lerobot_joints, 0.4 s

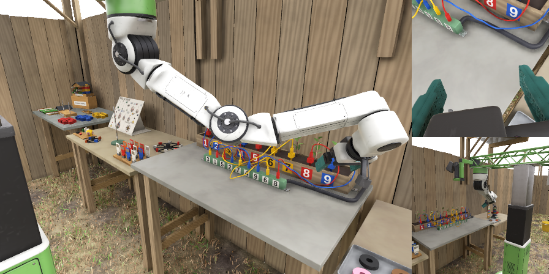R joints 80 55 -32 56 75 -106 -84, 676 -508 218, 52 51 -69, 70 -71 0, 94. Torso joints 572. Base. Camera -93 -712 538, 68 67 -30, 70 -72 -2
{"j1.pos": 80.0, "j2.pos": 55.1, "j3.pos": -31.7, "j4.pos": 56.2, "j5.pos": 74.7, "j6.pos": -105.8, "j7.pos": -84.1, "grip.pos": 100, "t1.pos": 571.6, "forward.pos": 0.0, "left.pos": 0.0, "turn_left.pos": 0.0}

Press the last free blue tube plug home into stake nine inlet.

{"done": true}
